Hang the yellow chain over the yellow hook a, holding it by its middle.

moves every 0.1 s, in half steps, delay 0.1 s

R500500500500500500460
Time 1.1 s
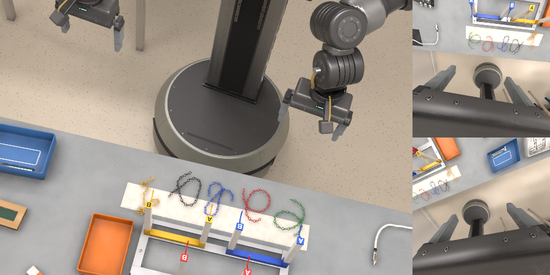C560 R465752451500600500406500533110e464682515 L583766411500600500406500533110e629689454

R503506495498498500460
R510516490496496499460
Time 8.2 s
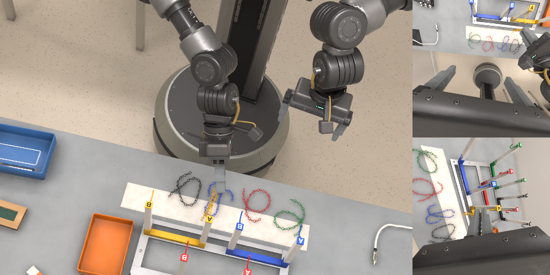C560 R541806390512574434484436425004e496731481 L583766411500600500406500533110e629689454

hold
hold
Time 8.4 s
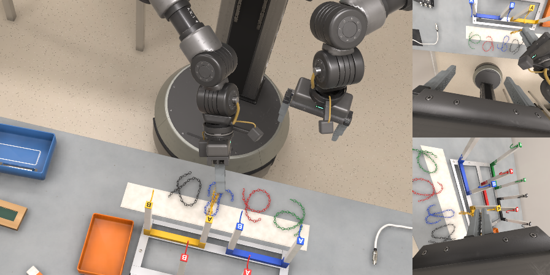C560 R541806390512574434484436425004e496731481 L583766411500600500406500533110e629689454

hold
hold
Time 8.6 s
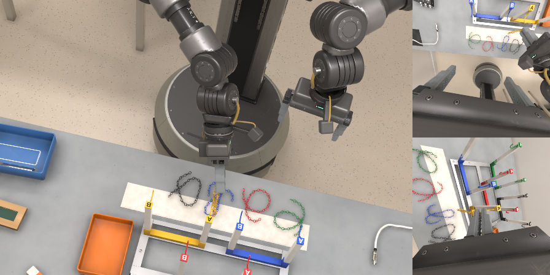C560 R541806390512574434484436425004e496731481 L583766411500600500406500533110e629689454

hold
hold
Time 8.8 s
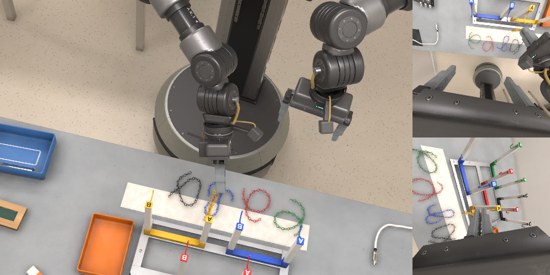C560 R541806390512574434484436425004e496731481 L583766411500600500406500533110e629689454

hold
hold
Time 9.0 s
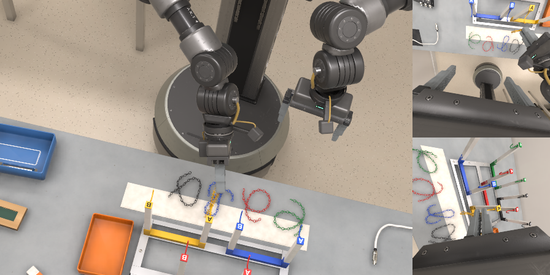C560 R541806390512574434484436425004e496731481 L583766411500600500406500533110e629689454

hold
hold
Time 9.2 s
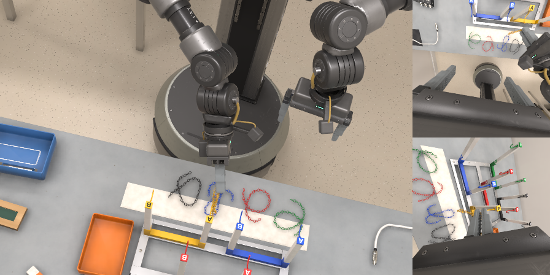C560 R541806390512574434484436425004e496731481 L583766411500600500406500533110e629689454

hold
hold
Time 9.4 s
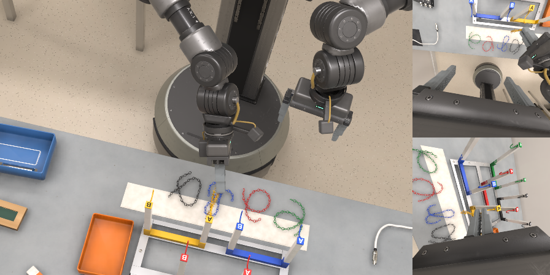C560 R541806390512574434484436425004e496731481 L583766411500600500406500533110e629689454

hold
hold
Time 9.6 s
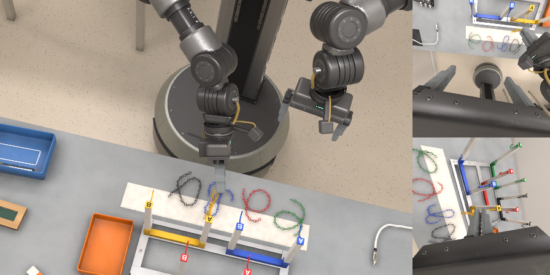C560 R541806390512574434484436425004e496731481 L583766411500600500406500533110e629689454

hold
hold
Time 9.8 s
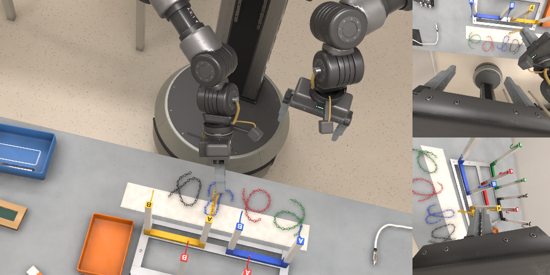C560 R541806390512574434484436425004e496731481 L583766411500600500406500533110e629689454

hold
hold
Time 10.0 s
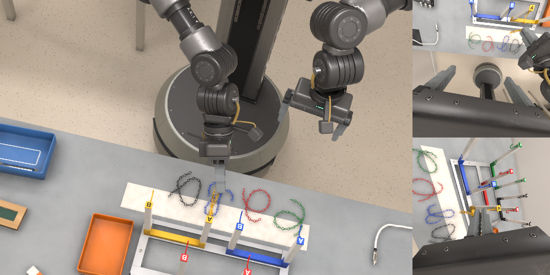C560 R541806390512574434484436425004e496731481 L583766411500600500406500533110e629689454

hold
hold
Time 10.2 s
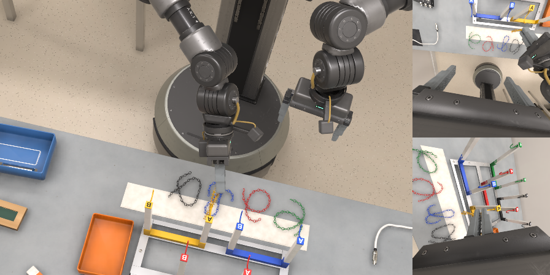C560 R541806390512574434484436425004e496731481 L583766411500600500406500533110e629689454

hold
hold
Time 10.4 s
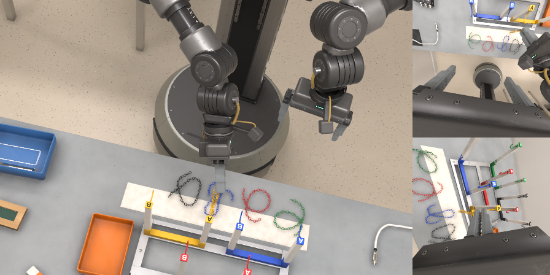C560 R541806390512574434484436425004e496731481 L583766411500600500406500533110e629689454

hold
hold
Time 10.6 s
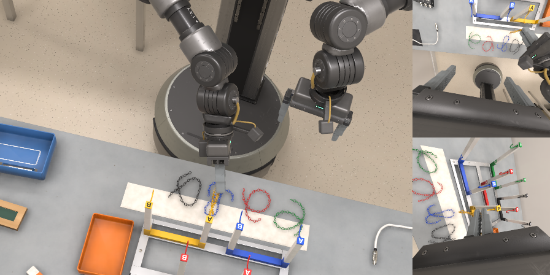C560 R541806390512574434484436425004e496731481 L583766411500600500406500533110e629689454

hold
hold
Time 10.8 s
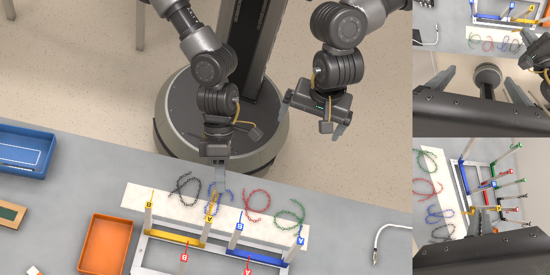C560 R541806390512574434484436425004e496731481 L583766411500600500406500533110e629689454

hold
hold
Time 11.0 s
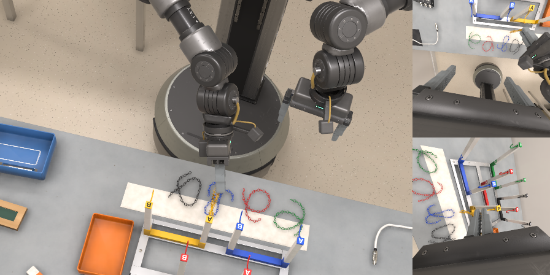C560 R541806390512574434484436425004e496731481 L583766411500600500406500533110e629689454

hold
hold
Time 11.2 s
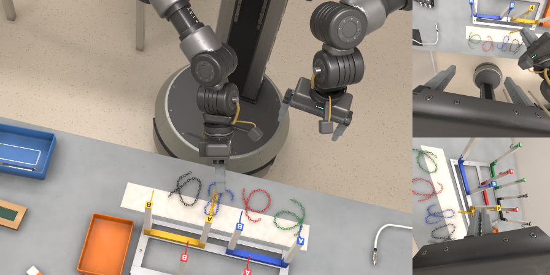C560 R541806390512574434484436425004e496731481 L583766411500600500406500533110e629689454

hold
hold
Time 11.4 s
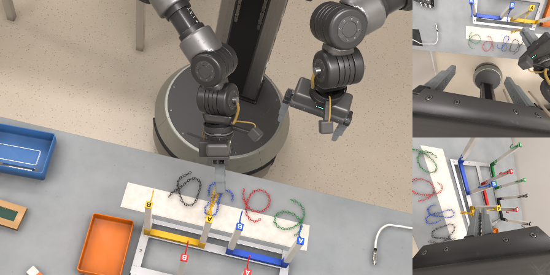C560 R541806390512574434484436425004e496731481 L583766411500600500406500533110e629689454

hold
hold
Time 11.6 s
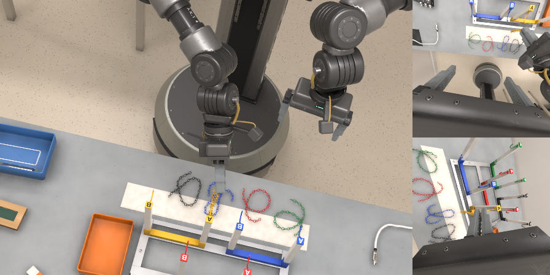C560 R541806390512574434484436425004e496731481 L583766411500600500406500533110e629689454

hold
hold
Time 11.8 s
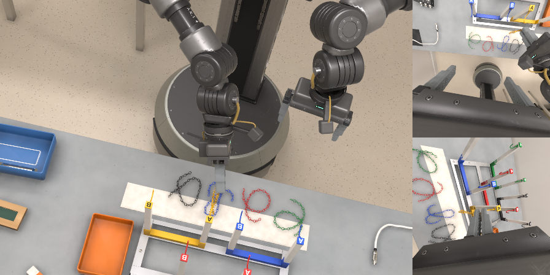C560 R541806390512574434484436425004e496731481 L583766411500600500406500533110e629689454

hold
R496500489
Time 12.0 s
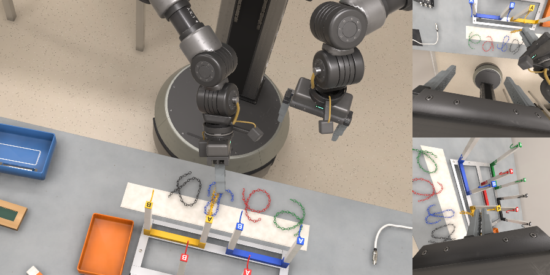C560 R541806390512574434484436425004e496731481 L583766411500600500406500533110e629689454

R493500475
R491500463
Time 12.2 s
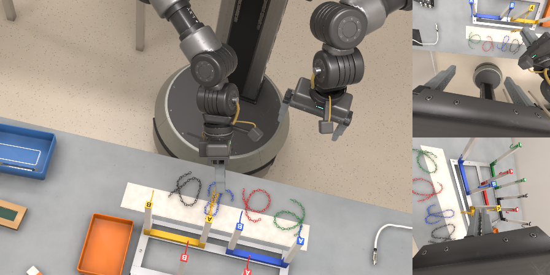C560 R541806390512574434484436425004e496731481 L583766411500600500406500533110e629689454

R488500460e520532496
R479502467
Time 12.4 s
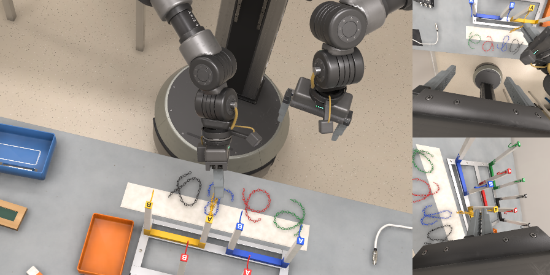C560 R540806386512574434484436425004e498733480 L583766411500600500406500533110e629689454

R473504479
R467504490
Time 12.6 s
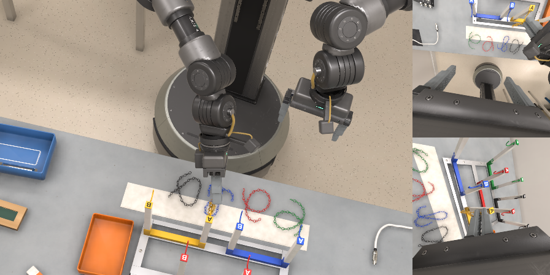C560 R538806383512574434484436425004e499736480 L583766411500600500406500533110e629689454

R467508497
R478520500
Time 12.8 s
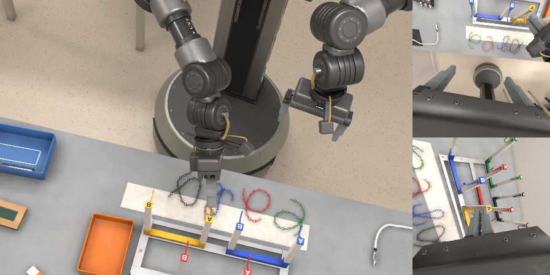C560 R535806381512574434484436425004e498737480 L583766411500600500406500533110e629689454

R488530500
R498534500
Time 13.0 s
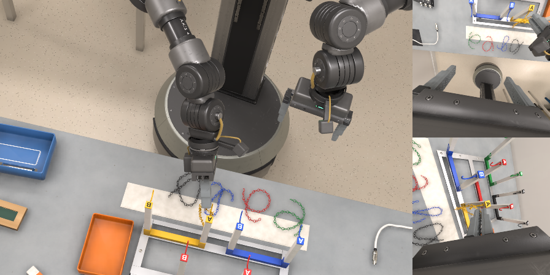C560 R532809381512574434484436425004e496739480 L583766411500600500406500533110e629689454

R500528500
R502516500
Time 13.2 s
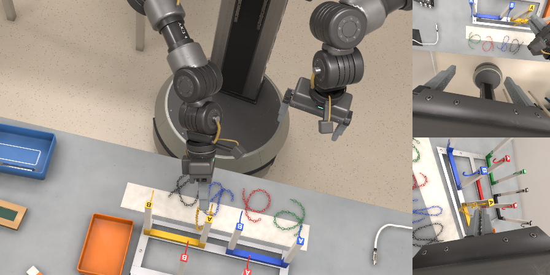C560 R532811381512574434484436425004e496740480 L583766411500600500406500533110e629689454

R500506500
hold
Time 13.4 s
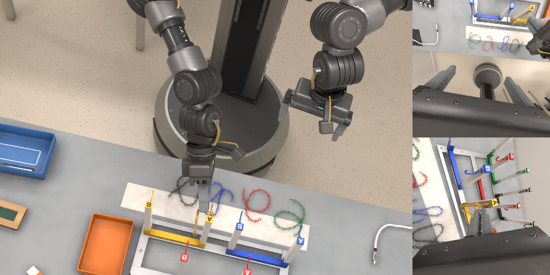C560 R532813381512574434484436425004e497742480 L583766411500600500406500533110e629689454

hold
hold
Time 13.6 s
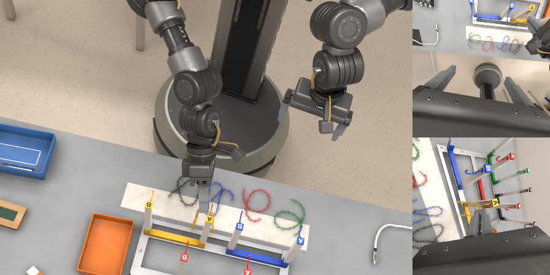C560 R532814381512574434484436425004e497742480 L583766411500600500406500533110e629689454

hold
hold
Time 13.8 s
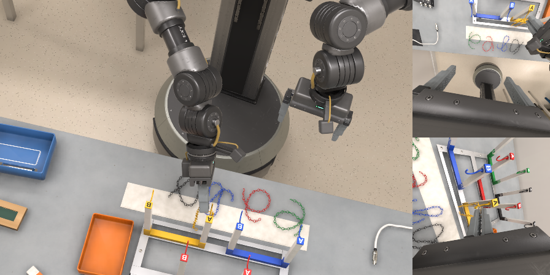C560 R532814381512574434484436425004e497742480 L583766411500600500406500533110e629689454

hold
hold
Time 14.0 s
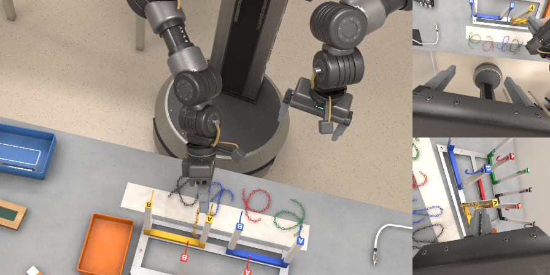C560 R532814381512574434484436425004e497742480 L583766411500600500406500533110e629689454

hold
hold
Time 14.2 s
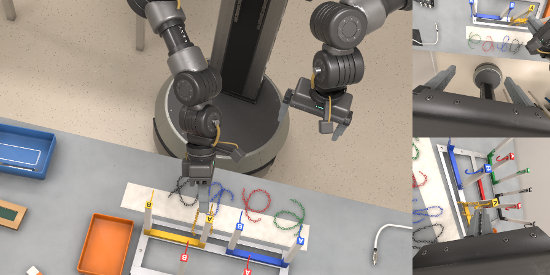C560 R532814381512574434484436425004e497742480 L583766411500600500406500533110e629689454

R500500500500500500511
hold
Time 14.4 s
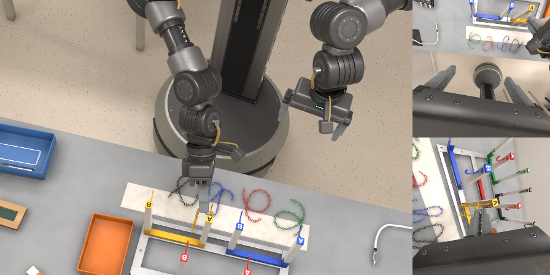C560 R532814381512574434484436425004e497742480 L583766411500600500406500533110e629689454

hold
hold
